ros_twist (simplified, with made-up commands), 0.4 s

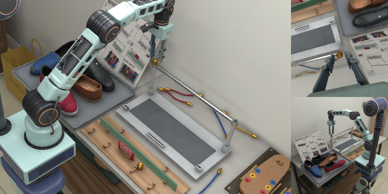R 637 19 251, 0 0 -100, 0 100 0, 40. Base. Camera -500 -941 1380, 55 48 -68, 72 -69 10

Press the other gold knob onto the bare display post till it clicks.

twist: {linear: {x: -0.093, y: -0.079, z: 0.072}, angular: {x: 0.00, y: 0.00, z: 0.00}}
gripper: {position: 0.034}
cmd_vel: {linear: {x: 0.000, y: 0.000}, angular: {z: 0.000}}
